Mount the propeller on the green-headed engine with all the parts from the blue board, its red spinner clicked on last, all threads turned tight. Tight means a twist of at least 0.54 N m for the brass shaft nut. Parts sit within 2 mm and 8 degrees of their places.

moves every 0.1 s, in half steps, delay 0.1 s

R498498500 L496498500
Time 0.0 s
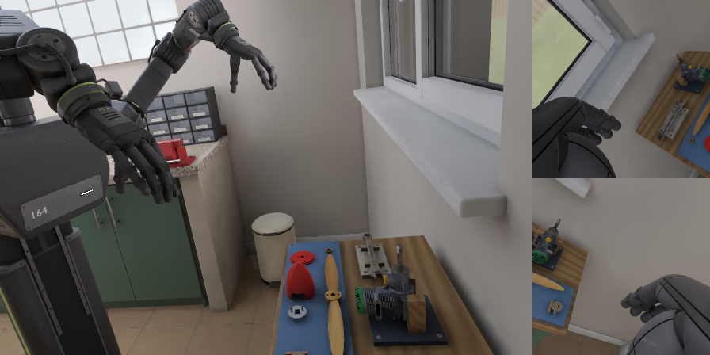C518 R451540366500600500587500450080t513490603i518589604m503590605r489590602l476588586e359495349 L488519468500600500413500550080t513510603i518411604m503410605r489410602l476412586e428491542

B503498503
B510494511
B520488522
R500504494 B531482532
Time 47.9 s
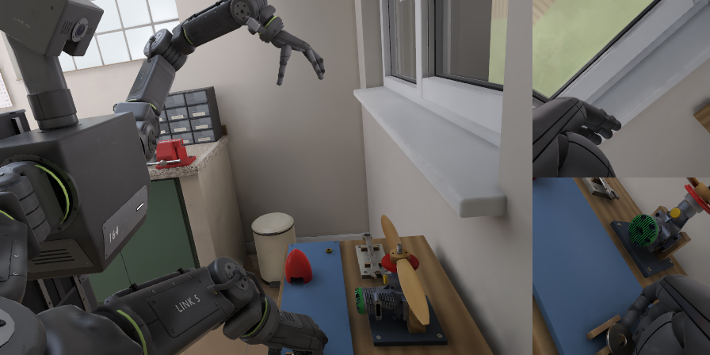C518 R494616358500600500595500531017t514518591i514558591m505537562r492534555l482533550e446540287 L517519476500600500400500506080t513510603i518411604m503410605r489410602l476412586e431491516

Rt500504500i500495500
Rt500501499i500499499
Rt500503498i500497498m500500498r500500498l501500498
Ri501497498m500500497
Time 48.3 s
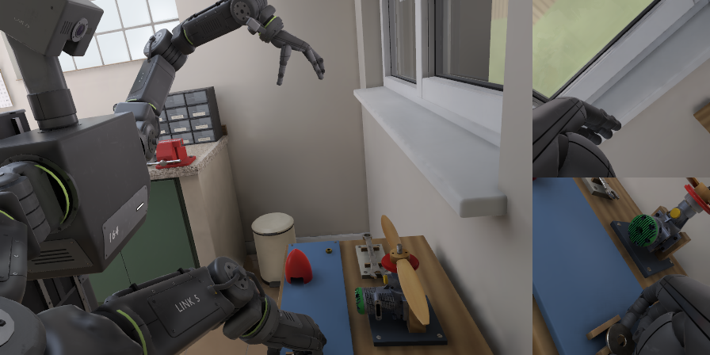C518 R494615358500600500595500531015t514519591i514556592m505537562r492534555l482533550e446540287 L517519476500600500400500506080t513510603i518411604m503410605r489410602l476412586e431491516

R498498500t501504499i501495498r500500497
R498494500m500500497l500500498
R498488500m500500497r500500498
R498480500t500503499r500500498l500500498e488500491
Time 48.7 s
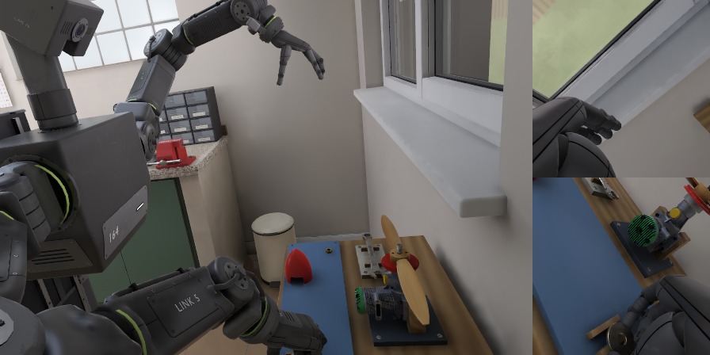C518 R494615358500600500595500531013t514520591i515556591m506537559r492533552l482533547e446540287 L517519476500600500400500506080t513510603i518411604m503410605r489410602l476412586e431491516

R498474500m500500497r500500498l500501498
R498470500
R498476500
Rm500501499r500501499l500501499
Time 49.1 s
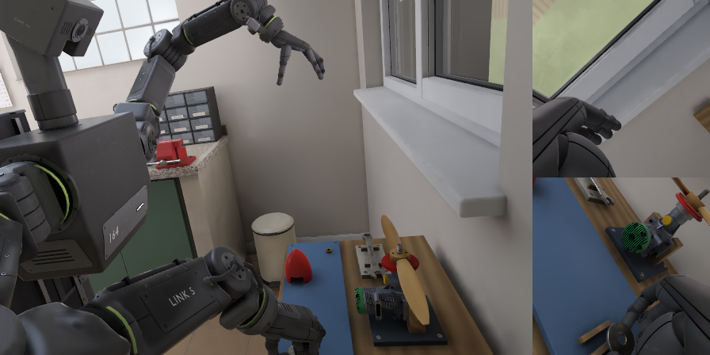C518 R494611358500600500595500531013t514521591i515556591m506537555r492533550l482534545e444539286 L517519476500600500400500506080t513510603i518411604m503410605r489410602l476412586e431491516

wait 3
Rr499501499
hold
R500500500
hold
hold
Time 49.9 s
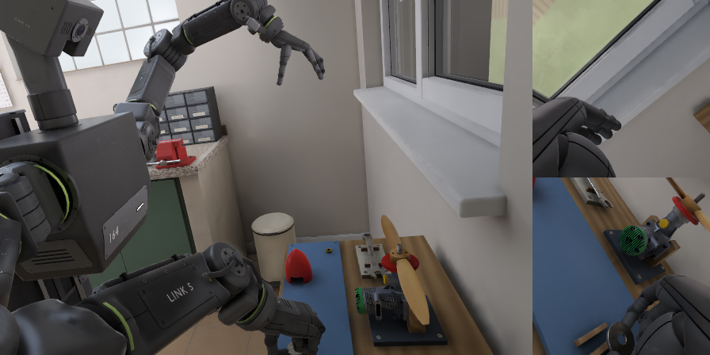C518 R494610358500600500595500531013t514521591i515556591m506538555r491535549l482535544e443539285 L517519476500600500400500506080t513510603i518411604m503410605r489410602l476412586e431491516

hold
R512478505
R525456511
R543432518
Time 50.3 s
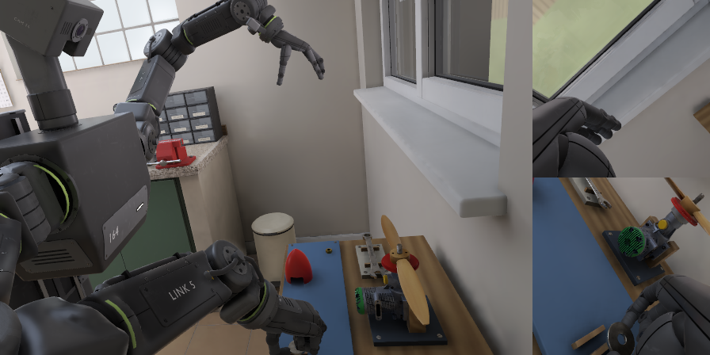C518 R495609358500600500595500531013t514521591i515556591m506538555r491535549l482535544e444539286 L517519476500600500400500506080t513510603i518411604m503410605r489410602l476412586e431491516

R553418521
R561410523e533446524
R565408526e536444530
R573414528e540448534
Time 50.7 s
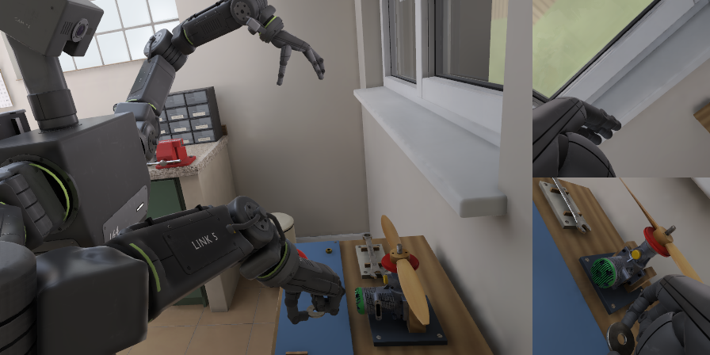C518 R504595362500600500595500531013t514521591i515556591m506538555r491535549l482535544e448532288 L517519476500600500400500506080t513510603i518411604m503410605r489410602l476412586e431491516

R580426532e546458541
R588440535e553464551
R596452537500500498500e557472557
R600464537e559480563
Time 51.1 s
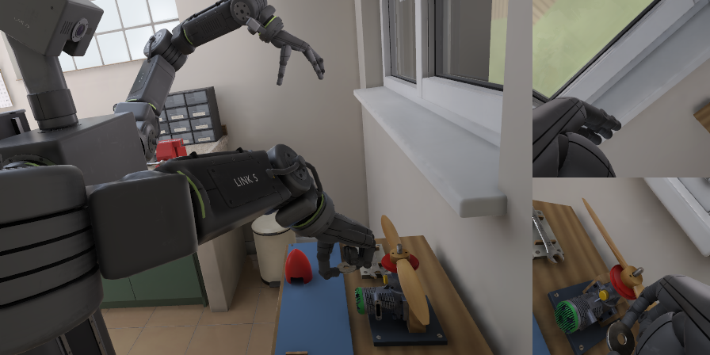C518 R519583367499600500595501531013t514521591i515556591m506538555r491535549l482535544e456524296 L517519476500600500400500506080t513510603i518411604m503410605r489410602l476412586e431491516

R600474537e558488567
R590480535
R577486528
R547490519
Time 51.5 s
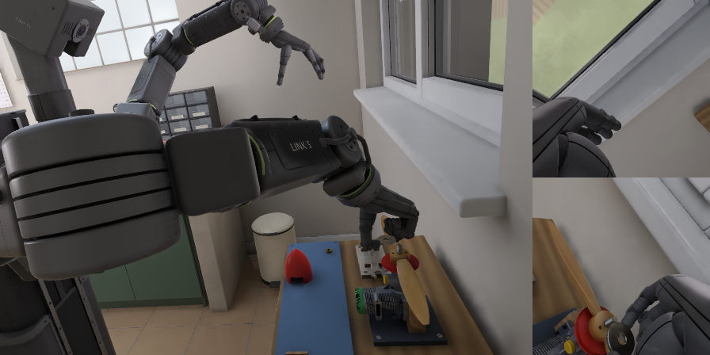C518 R534579373499600500595501531013t514521591i515556591m506538555r491535548l482535544e466521307 L518519476500600500400500506080t513510603i518411604m503410605r489410602l476412586e431491516

R522496507
hold
hold
hold
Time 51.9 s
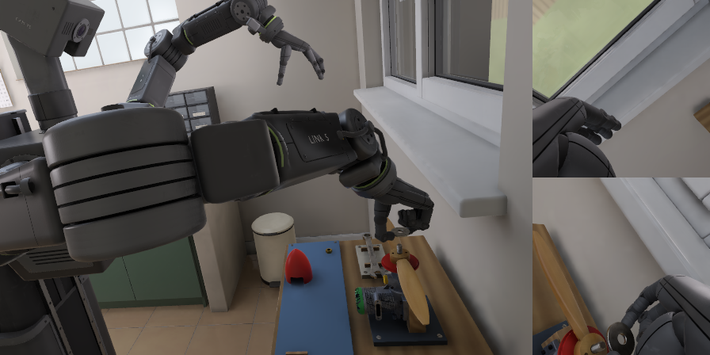C518 R540578375500600500595500531013t514521591i515556591m506538555r491535548l482535544e469521311 L517519476500600500400500506080t513510603i518411604m503410605r489410602l476412586e431491516

hold
hold
R496514502
R496528504
R496532504
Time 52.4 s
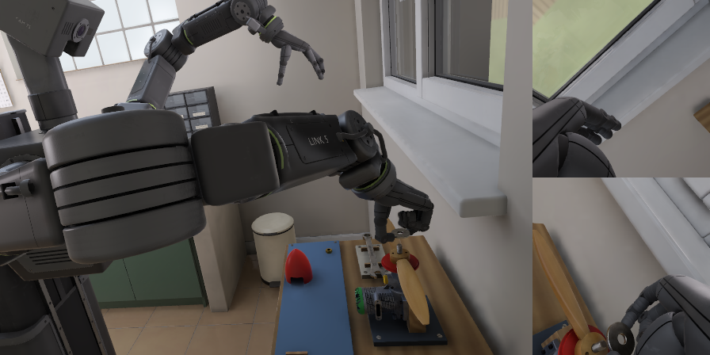C518 R540579376500600500595500531013t514521591i515556591m506538555r491535548l482535544e469521311 L517519476500600500400500506080t513510603i518411604m503410605r489410602l476412586e431491516

R498526502
R498518500
R498514500
hold
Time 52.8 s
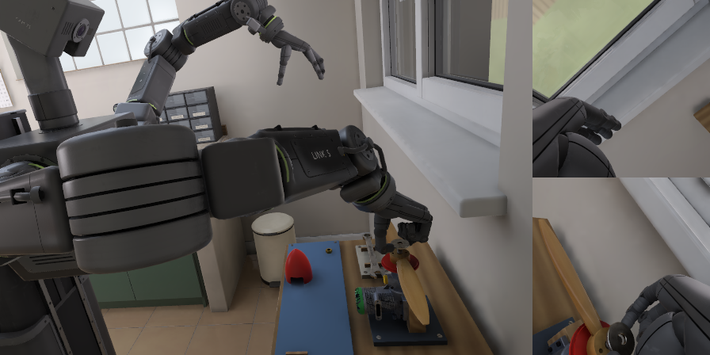C518 R540583376500600500595500531013t514521591i515556591m506538555r491535548l482535544e470524311 L517519476500600500400500506080t513510603i518411604m503410605r489410602l476412586e431491516

hold
hold
hold
R496504500
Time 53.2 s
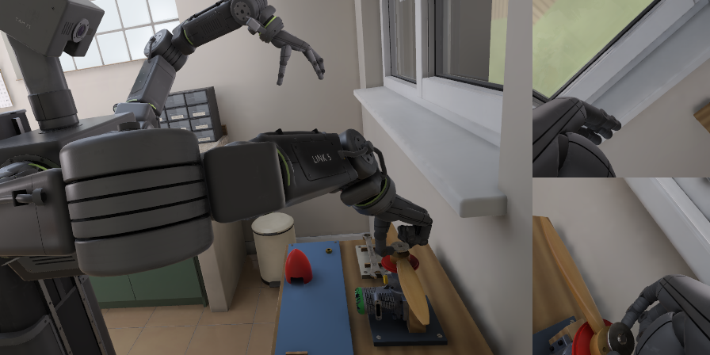C518 R540584376500600500595500531013t514521591i515556591m506538555r491535548l482535544e470524311 L517519476500600500400500506080t513510603i518411604m503410605r489410602l476412586e431491516

R496508498
R498508498
R498504498
hold
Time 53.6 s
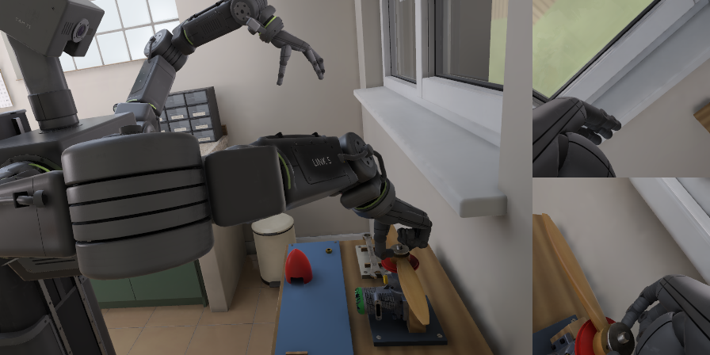C518 R540585376500600500595500531013t514521591i515556591m506538555r491535548l482535544e470525311 L517519476500600500400500506080t513510603i518411604m503410605r489410602l476412586e431491516

hold
Rt499502499i500496499
Rt500501500i500499500
Rt500499500i500501500
Rt500498500i500501500
Rt500497500i500501500
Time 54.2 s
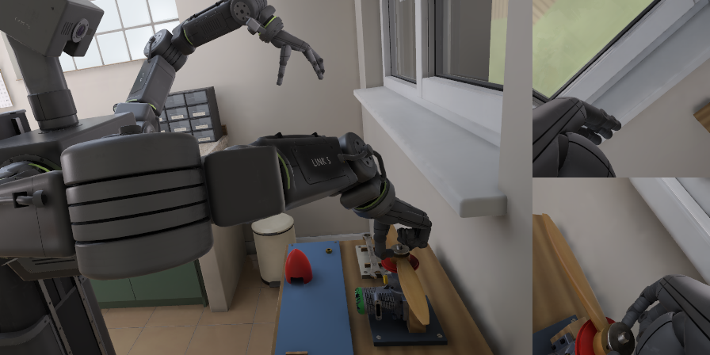C518 R540585376500600500595500531014t514521591i514558592m506538555r491535548l482535544e470525311 L517519476500600500400500506080t513510603i518411604m503410605r489410602l476412586e431491516

Rt500497501i500502500
Rt499494500i499506499m500500501r500500501l500500501
Rt499497500i499505500m500499504r500499504
R498498500m500499506r500500503l501498503
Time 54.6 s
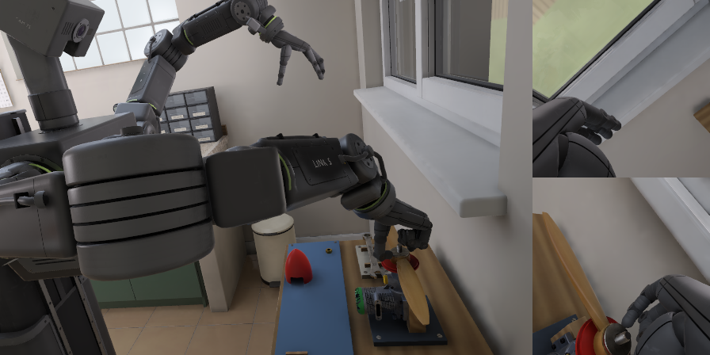C518 R540586376500600500595500531019t514517591i514560591m506538555r491535549l482535544e470525311 L518519476500600500400500506080t513510603i518411604m503410605r489410602l476412586e431491516

Rm500499506r500500503l501498503
R498496500r500500503l500500503
R498480500r500500502l500500502
R498460498r500500502
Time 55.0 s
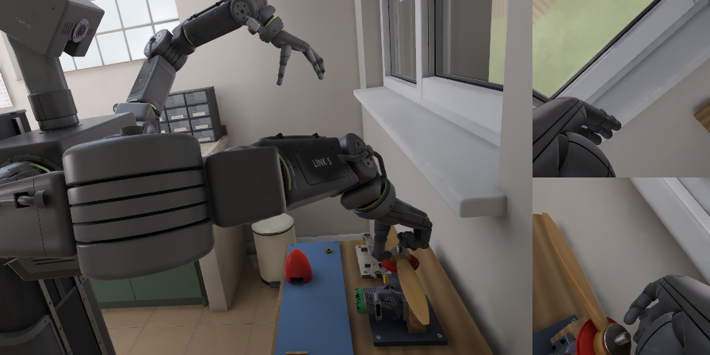C518 R540586376500600500595500531022t513515591i513563592m506536561r491535553l482533548e470525311 L517519476500600500400500506080t513510603i518411604m503410605r489410602l476412586e431491516

R498446494m500500501l500499502e492472498
R501446488l500500501
R501462490r500499501
hold
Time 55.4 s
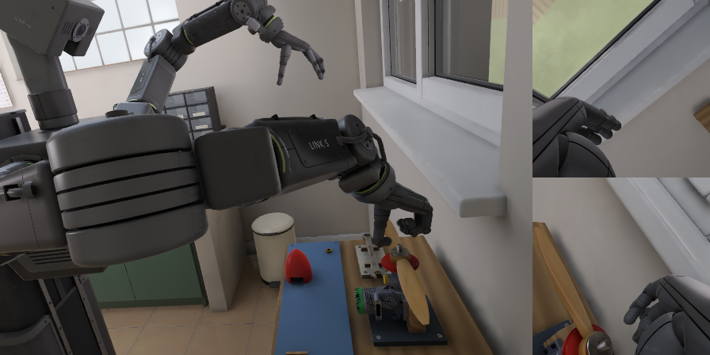C518 R540578375500600500595500531022t513515591i513563592m505536562r491534555l482533550e469521311 L517519476500600500400500506080t513510603i518411604m503410605r489410602l476412586e431491516

R498494498
hold
R498498498
hold
R493502512502498500500t501506500i501495500
R486510535
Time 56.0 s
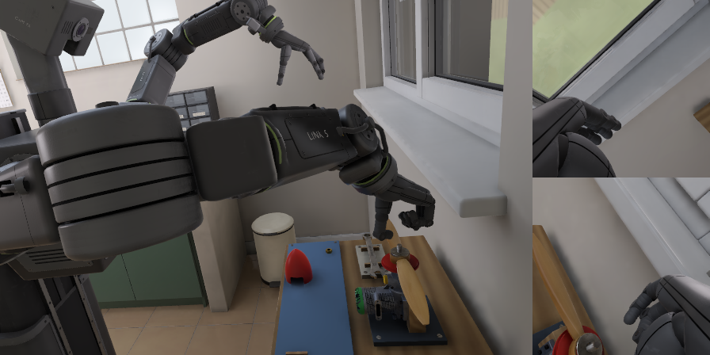C518 R540576375500600500595500531022t513515591i513563592m505536562r491534556l482533550e469520311 L517519476500600500400500506080t513510603i518411604m503410605r489410602l476412586e431491516

R476520565504496502500i501495500
R467528590504494502500e529504548
R460532610504494502500
R458536618506492502500t500498499i500498499
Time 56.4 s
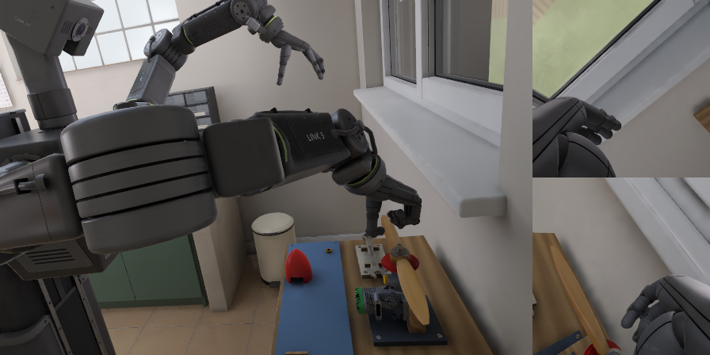C518 R537579384499600501595500533014t514521591i514558592m505536562r491534556l482533550e472521315 L517519476500600500400500506080t513510603i518411604m503410605r489410602l476412586e431491516

R458540618506494502500t500504498i501492497m500500498r500500498l501500499
R458544614506492500500t500499500i500499500m500501500r501500500l501500500
R458552610506492500500t500505499i500496499m500500499r500500499l500500499e534530578
R460558608508492500500t500499501i499504502m500500501r500500501l500500501e530534578
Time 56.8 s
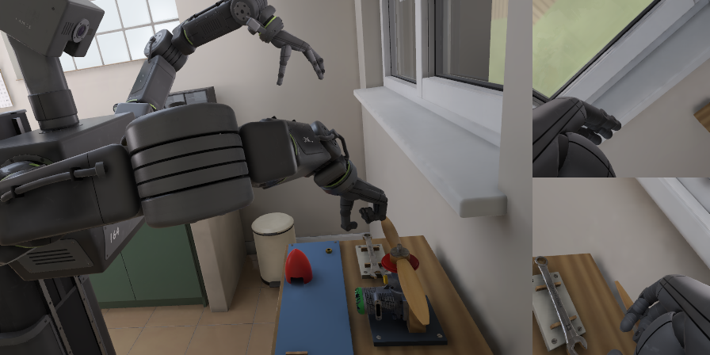C518 R530586404498600504593501536010t514522590i515553590m506536561r492534555l482533549e478524326 L517519476500600500400500506080t513510603i518411604m503410605r489410602l476412586e431491516

R462566604508494502500
R463572600506494502500
R467570592506494502500
R472562579506494500500
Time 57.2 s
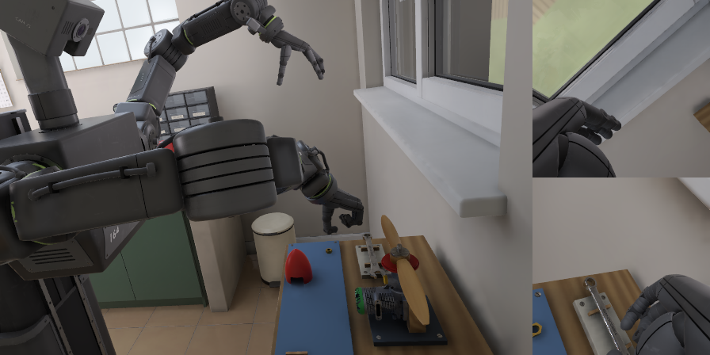C518 R524597422496600507592500540012t514522590i514557592m506536562r492534555l482533550e483531340 L517519476500600500400500506080t513510603i518411604m503410605r489410602l476412586e431491516

R479544555
R486524529
hold
hold
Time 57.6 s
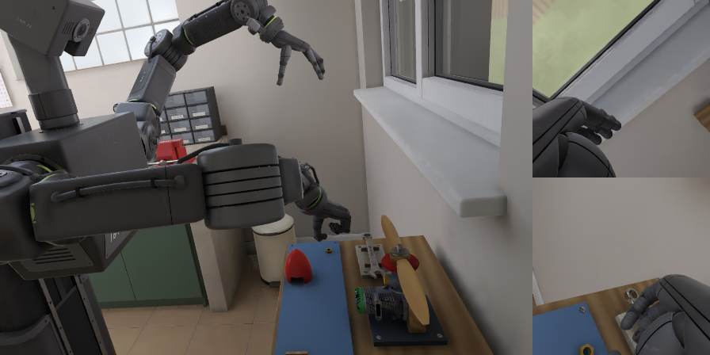C518 R520606434496599509591500543012t514522591i514557592m506536562r492534556l482533550e484538349 L517519476500600500400500506080t513510603i518411604m503410605r489410602l476412586e431491516

hold
hold
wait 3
R498496496
hold
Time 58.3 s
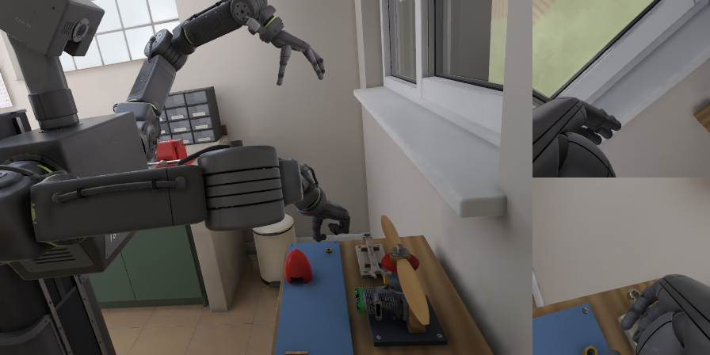C518 R520606434496599510590500543012t514522591i514557592m506536562r492534556l482533550e484538349 L517519476500600500400500506080t513510603i518411604m503410605r489410602l476412586e431491516

hold
hold
R494516502e500506506
R490534505e501520516
R488550505e499526514
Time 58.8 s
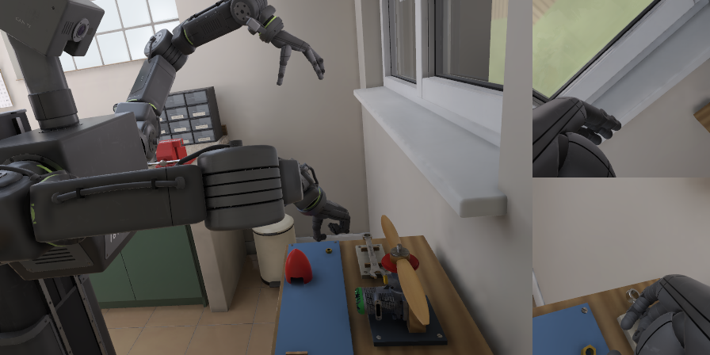C518 R520606434496599510591500543012t514522591i514557592m506536562r492534556l482533550e484538349 L517519476500600500400500506080t513510603i518411604m503410605r489410602l476412586e431491516

R492552504
R494544500
R496534500
R496520498500500500500
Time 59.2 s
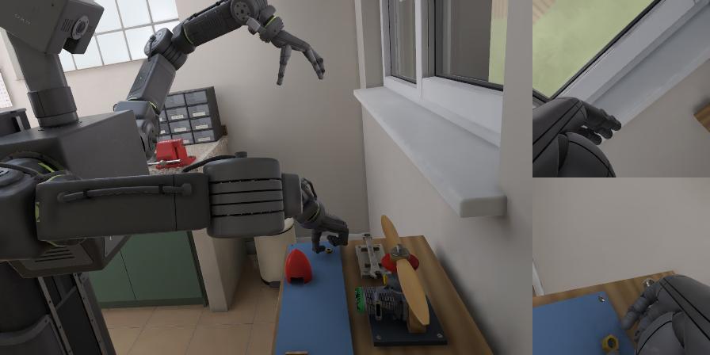C518 R519615435496599510591500543012t514522591i514557592m506536562r492534556l482533550e484543351 L517519476500600500400500506080t513510603i518411604m503410605r489410602l476412586e431490517

hold
hold
hold
Rt500502500i500498500
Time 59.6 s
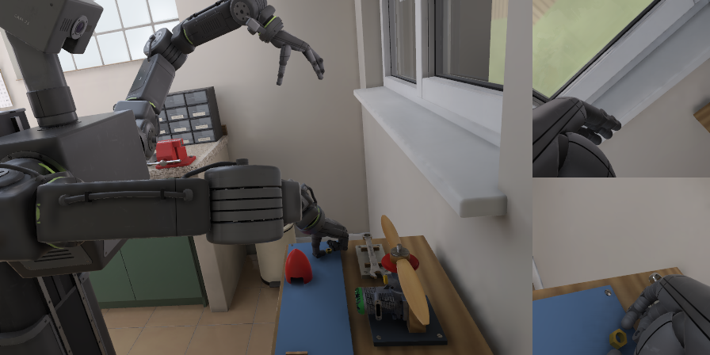C518 R519617435496599510591500543012t514522590i514557591m506536562r492534556l482533550e484545352 L517519476500600500400500506080t513510603i518411604m503410605r489410602l476412586e431490517

Rt500505500i500496500
hold
Ri500496501
Ri500496501
Ri500496501
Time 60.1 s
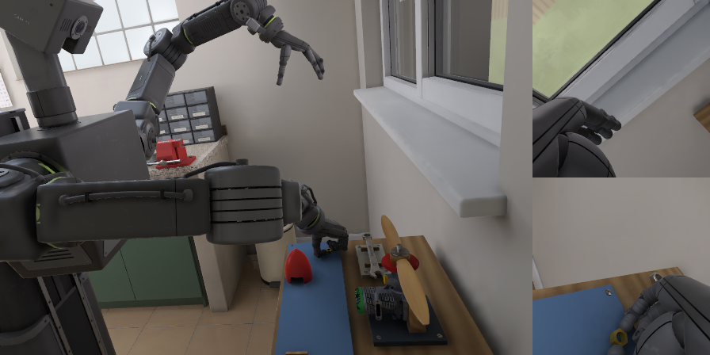C518 R519617435496599510590500543006t514526590i515553591m506536562r492534556l482533550e484545352 L517519476500600500400500506080t513510603i518411604m503410605r489410602l476412586e431490517

Rt500502501i500496501
Ri500498501
Rt501500500i500499500
Rt501502498i501497498m500500498r500500498l500500498
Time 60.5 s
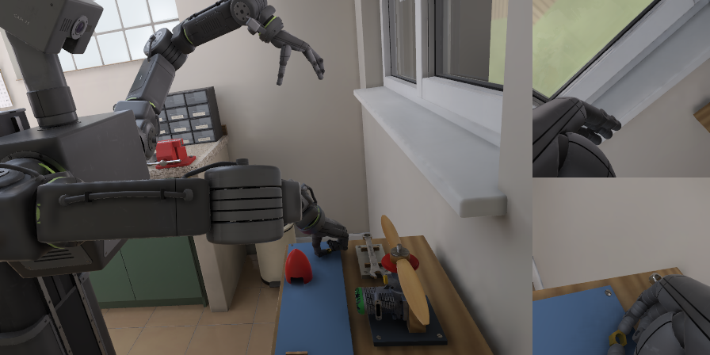C518 R519617435496599510590500543003t514527590i515550592m506536562r492534556l482533550e484545352 L517519476500600500400500506080t513510603i518411604m503410605r489410602l476412586e431490517

Rm500500497
R498500498t501504499i501496499r500500497l501500498
R498496498m500500497l501500498
R498490498
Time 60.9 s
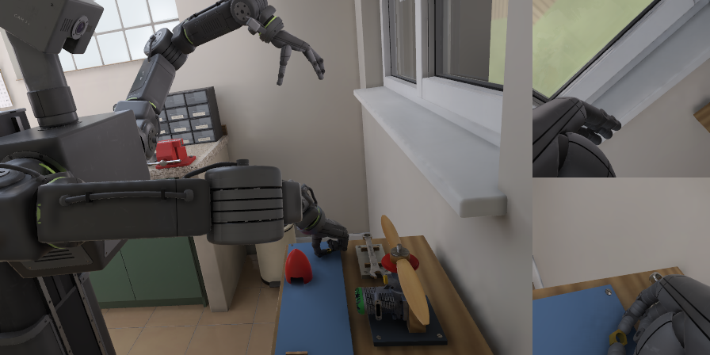C518 R519617435496599510591500543003t515527589i516549591m506536560r492534553l482533548e484545352 L517519476500600500400500506080t513510603i518411604m503410605r489410602l476412586e431490517

R498482498t500503499m500500497r500500498l500500498
R498472498
R496468498
R496476498t500504499i500496498m500500498r500501498l500501498
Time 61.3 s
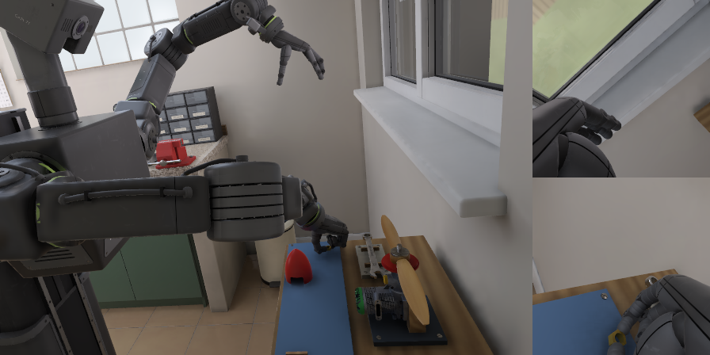C518 R519615435496599509591500542003t515527590i516549591m506536557r492533551l482533546e484544351 L518519476500600500400500506080t513510603i518411604m503410605r489410602l476412586e431490517

hold
hold
Rt500503499m500501499r500501499
Rt500502499i500497499m500501500
R498498500m500500501r500501500l500500501
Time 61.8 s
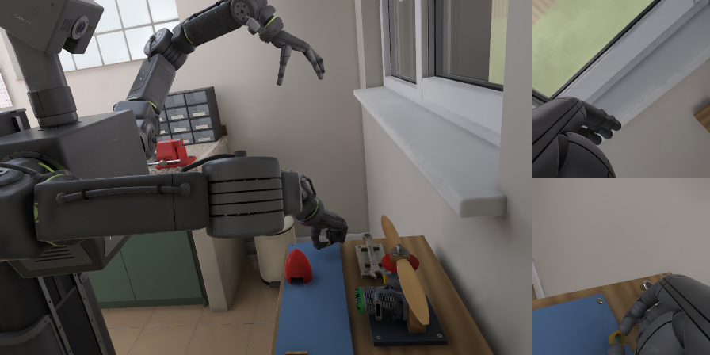C518 R519612435496599509591500543003t515527590i515549591m506537555r492534549l482534544e484542351 L517519476500600500400500506080t513510603i518411604m503410605r489410602l476412586e431490517

R503486490500498500500m500500502r500500501
R510468472500494500500
R517446449502488500500
R522428431502484500500e492442431
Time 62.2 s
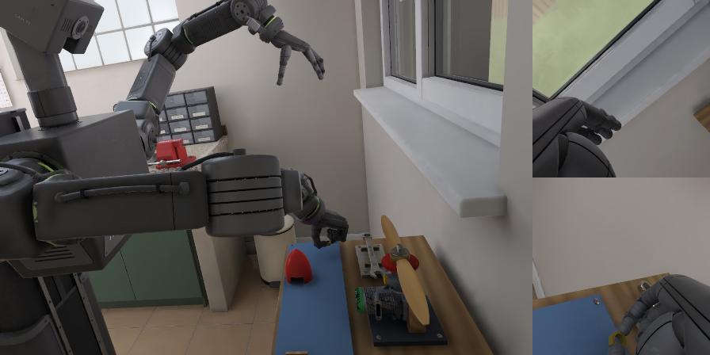C518 R519610434495599509590500544003t514527590i515549592m506537556r492535550l482534545e484541349 L517519476500600500400500506080t513510603i518411604m503410605r489410602l476412586e431490517

R526416421502482498500
R526410419500480498500
R528408419500480498500
R529410417500480500500t501503499
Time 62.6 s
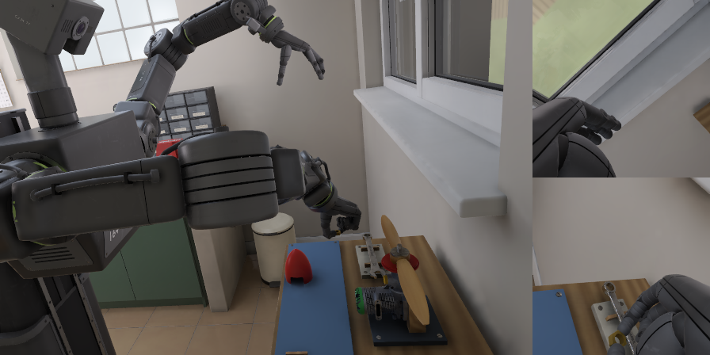C518 R524597421495599510585499552003t514527590i515549592m506537556r492535550l482534545e482531336 L517519476500600500400500506080t513510603i518411604m503410605r489410602l476412586e431490517

R529412415502480500500t501504499i501496498
R531416412502480500500m500500499
R533430406502478498500t500505499r500501499l500500499e470490434
R536448398500478498500i501495498e471506438
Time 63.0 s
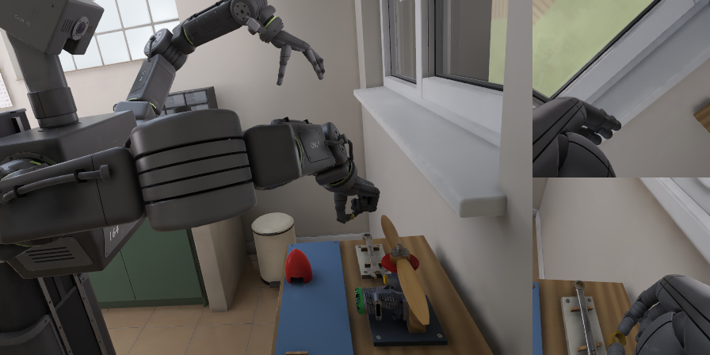C518 R529582407495599510579498562003t515527590i515549592m506537556r492535550l482534545e477524324 L517519476500600500400500506080t513510603i518411604m503410605r489410602l476412586e431490517

R538472390500478498500m500500499e473520442
R538494386500478500500r500500499e475534449
R538508392502480500500
R533516404500482500500
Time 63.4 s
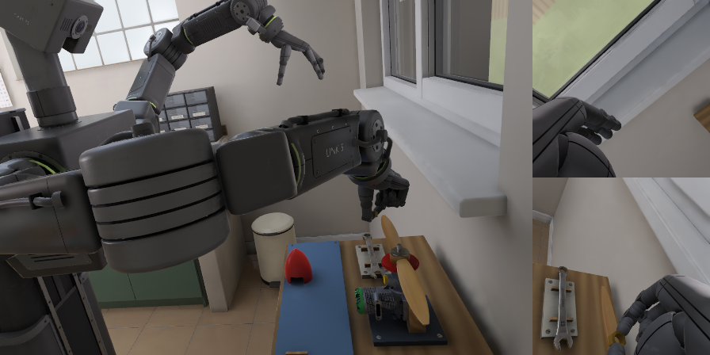C518 R535576392495599510571497570003t514528591i516549592m506537555r492536549l482534544e472526313 L517519476500600500400500506080t513510603i518411604m503410605r489410602l476412586e431490517

R524514427500486498500
hold
R503502484
Rt501503499i500497498
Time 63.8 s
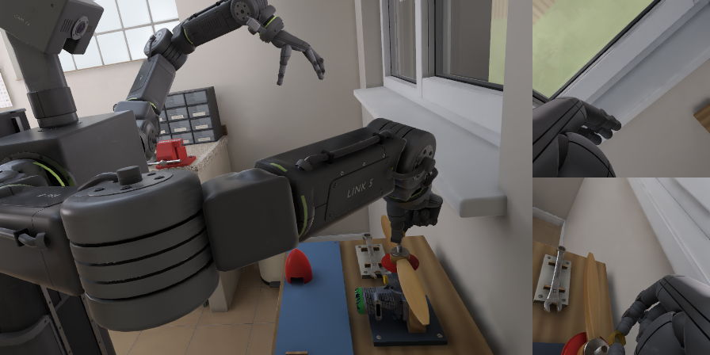C518 R541578376494599510563496577003t514528591i516549592m506537555r492536548l482534544e470532309 L518519476500600500400500506080t513510603i518411604m503410605r489410602l476412586e431490517

Rt501502499m500500501r500500501l501500501
Rm500500502
Rr500499502
Rl500500501
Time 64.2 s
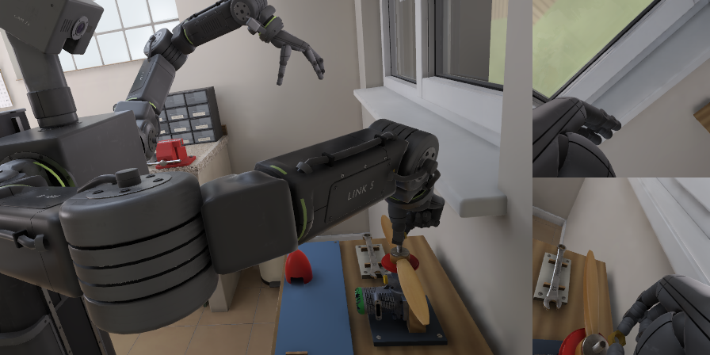C518 R541578376494599509563496577003t515527591i515549592m506537555r492535549l482534545e470532309 L517519476500600500400500506080t513510603i518411604m503410605r489410602l476412586e431490517

hold
R496498502
hold
hold
hold
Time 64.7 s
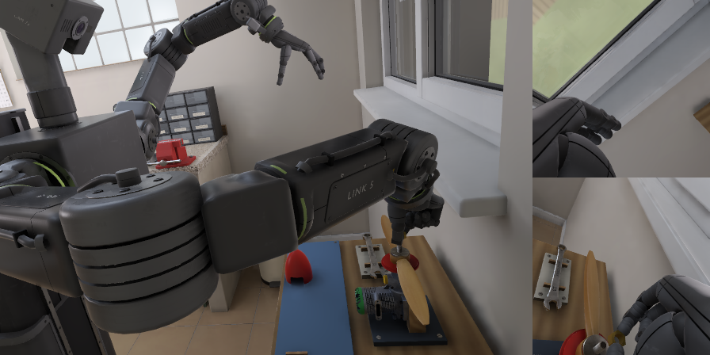C518 R541578376494599509563496577003t515527591i515549592m506537556r492535551l482534546e470532309 L517519476500600500400500506080t513510603i518411604m503410605r489410602l476412586e431490517

R496510500496500502500
R494520502492500502500
R494524504
R494520502496500502500
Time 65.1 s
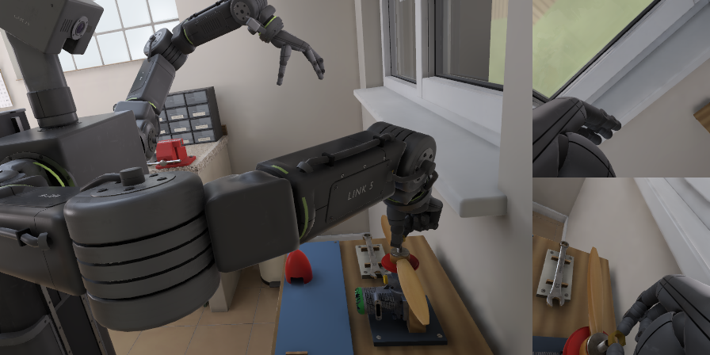C518 R540580376493600507563499577003t515527591i515549592m506537556r492535551l482534546e470532309 L517519476500600500400500506080t513510603i518411604m503410605r489410602l476412586e431490517

R496516500
R496514500
R498508500
R498504500
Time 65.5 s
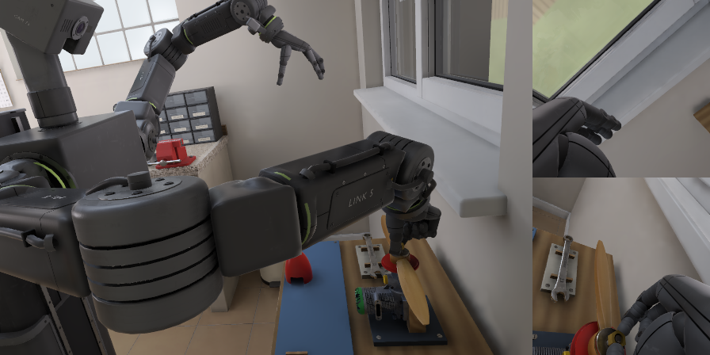C518 R540583376492600506563500577003t515527591i515549592m506537556r492535551l482534546e471533310 L517519476500600500400500506080t513510603i518411604m503410605r489410602l476412586e431490517

hold
hold
R498500498500516500500
R498500498500534500500e492472494
R496498498500556500500
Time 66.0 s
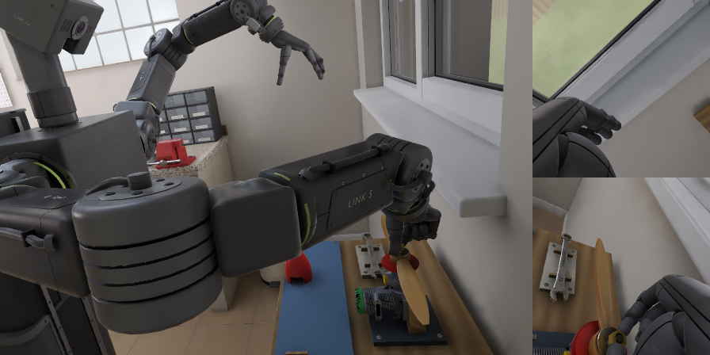C518 R540584376493600506567500575003t515527590i515549591m506537556r492535551l482534546e471533310 L517519476500600500400500506080t513510603i518411604m503410605r489410602l476412586e431490517

R494498496500570500500
R494500496500582498500
R494500498500590498500
R496498498500594498500t500503499
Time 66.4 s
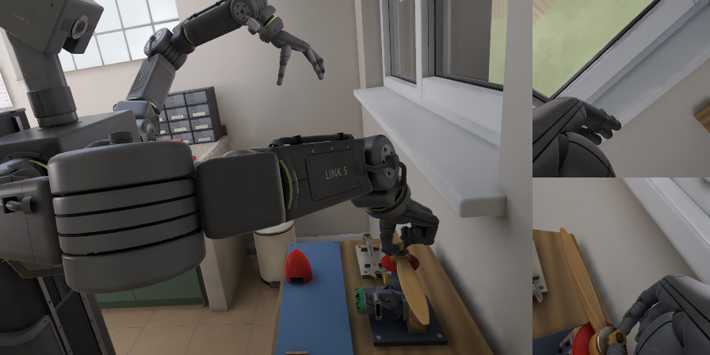C518 R540584376496600508591501542003t515527590i515549591m506537556r492535551l482534546e469526309 L517519476500600500400500506080t513510603i518411604m503410605r489410602l476412586e431490517

R496498498500594500500i501496499
R496498498500596500500t500504499m500500499r500501499
R494500500500596498500t500504498i501495498l500500499e529486556
R494500500500596498500m500500498r499501498e530474570
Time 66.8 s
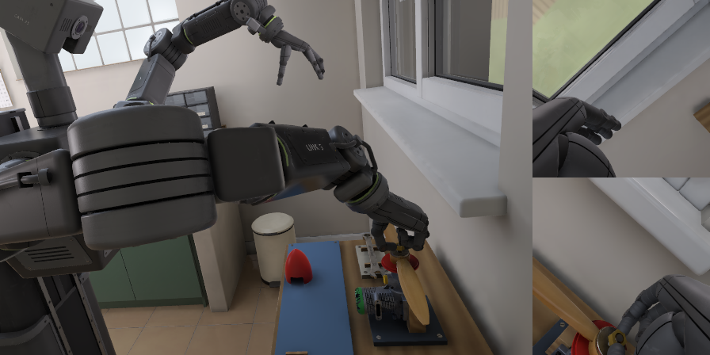C518 R540584376500600509599501488003t514527590i516549592m506537556r492535550l482534546e471521314 L517519476500600500400500506080t513510603i518411604m503410605r489410602l476412586e431490517

R494500502500594498500e529456588
R494498502500590500500l500500499e525446599
R494498502498586500500e518444605
R496498500498578500500e515458599
